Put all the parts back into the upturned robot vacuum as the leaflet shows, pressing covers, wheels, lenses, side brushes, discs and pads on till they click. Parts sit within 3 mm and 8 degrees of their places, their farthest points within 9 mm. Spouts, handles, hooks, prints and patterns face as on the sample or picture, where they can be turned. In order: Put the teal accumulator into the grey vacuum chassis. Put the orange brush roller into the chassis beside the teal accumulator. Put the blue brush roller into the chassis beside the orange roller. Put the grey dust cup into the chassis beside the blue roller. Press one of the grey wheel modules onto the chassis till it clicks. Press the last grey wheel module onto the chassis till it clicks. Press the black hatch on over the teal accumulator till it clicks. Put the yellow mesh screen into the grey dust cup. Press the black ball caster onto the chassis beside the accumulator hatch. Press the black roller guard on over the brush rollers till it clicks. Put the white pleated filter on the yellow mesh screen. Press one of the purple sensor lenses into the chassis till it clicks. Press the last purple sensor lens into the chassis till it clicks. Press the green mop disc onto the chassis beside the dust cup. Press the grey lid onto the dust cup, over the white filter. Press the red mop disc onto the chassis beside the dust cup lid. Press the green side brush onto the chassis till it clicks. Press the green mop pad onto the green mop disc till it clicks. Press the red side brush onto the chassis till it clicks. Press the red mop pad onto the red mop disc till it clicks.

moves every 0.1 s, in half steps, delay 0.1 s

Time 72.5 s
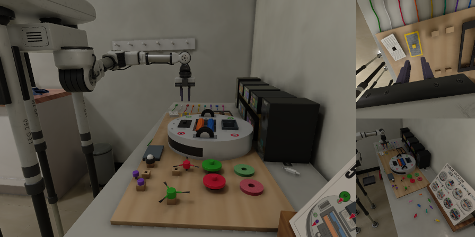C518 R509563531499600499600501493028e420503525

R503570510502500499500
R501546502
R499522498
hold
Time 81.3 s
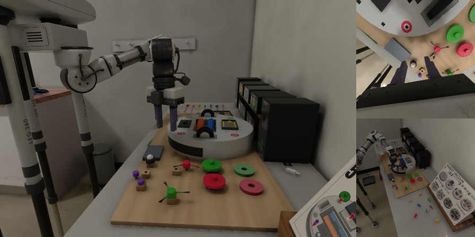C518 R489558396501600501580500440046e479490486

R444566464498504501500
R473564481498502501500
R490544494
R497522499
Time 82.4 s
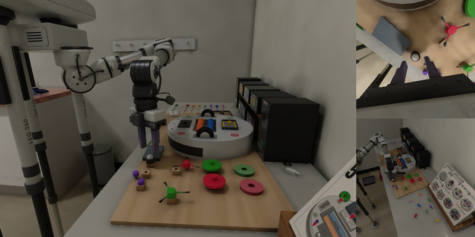C518 R478571390500600500577500436046e486494477

R500532500
R500536500
R500532500
R500526500
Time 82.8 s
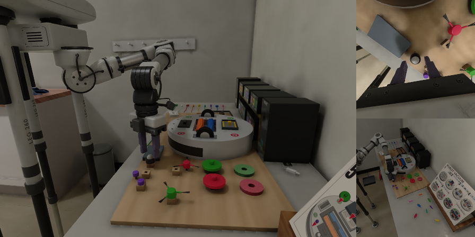C518 R478576389500600500577500436046e487497476

R500522500
hold
hold
hold
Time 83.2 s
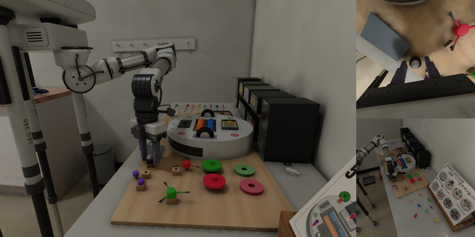C518 R478580389500600500577500436046e488499476

R499500503500500500460
R498500501500500500460
R500500500500500500460
hold
R500500500500500500463
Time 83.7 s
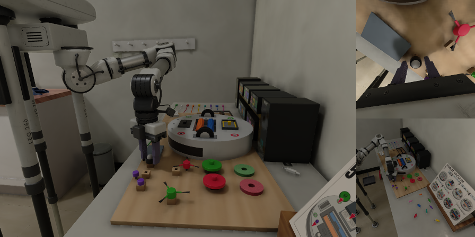C518 R478580390500600500577500436037e487499476

R500500500
hold
hold
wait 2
R500484500
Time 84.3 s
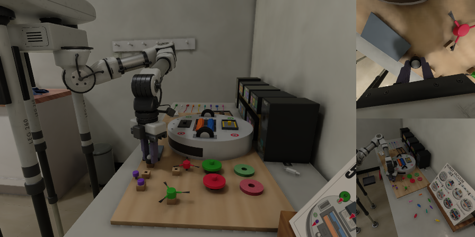C518 R478580390500600500577500436027e487499476

R501466502
R504440511500506500500
R508422525500514500500
R519420559500530500500
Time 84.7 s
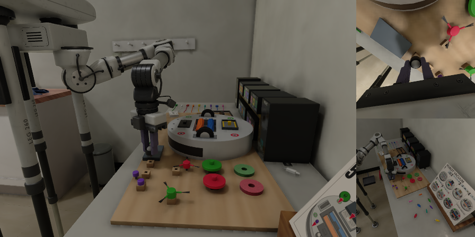C518 R479571391500600500575500434027e486495478

R528434590501544502500
R537458613501556502500
R540482623501560502500
R543496628500560500500
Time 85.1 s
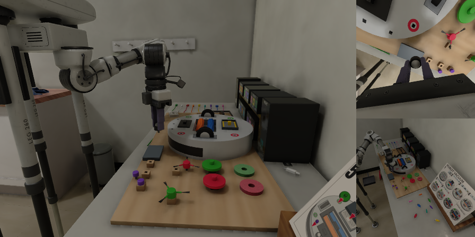C518 R485559410500600500549500413027e472494496

R543502628502556499500
R539504621502546499500
R535506605502534499500
R524514572502518499500
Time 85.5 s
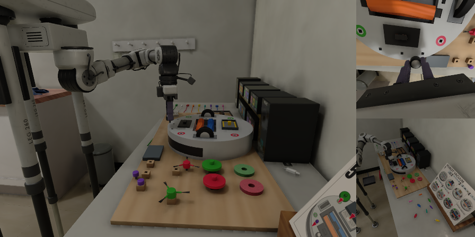C518 R493559436500600500515500401027e453502514

R513520537
R504514511
hold
R502500499
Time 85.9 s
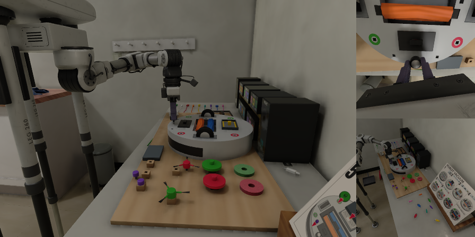C518 R495562443500600501510501400027e446506518

hold
hold
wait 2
R500504500
R500506500
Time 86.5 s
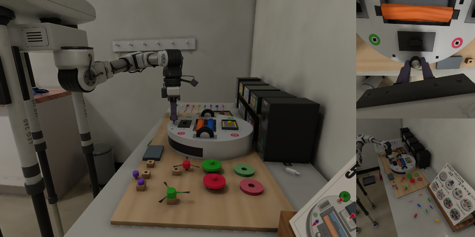C518 R495562443500600501510501400027e446506518

R500510500
R500512500
hold
R500504500
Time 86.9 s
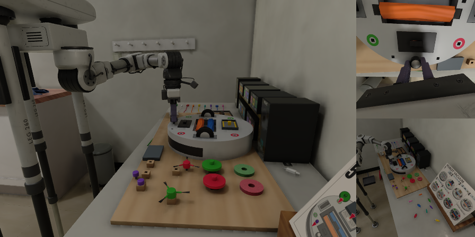C518 R495564443500600500510500400027e446507518

hold
hold
R500498500
R500492500
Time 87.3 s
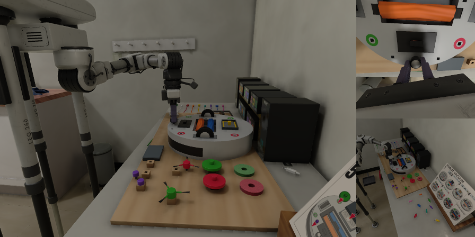C518 R495564443500600500510500400027e446507518

hold
R498498501
R498504501
R498506501
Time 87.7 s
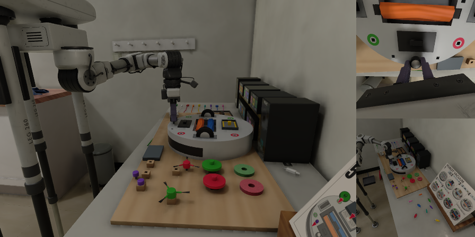C518 R495564443500600501510501400027e446506518

R500506500
hold
hold
hold
R500508500
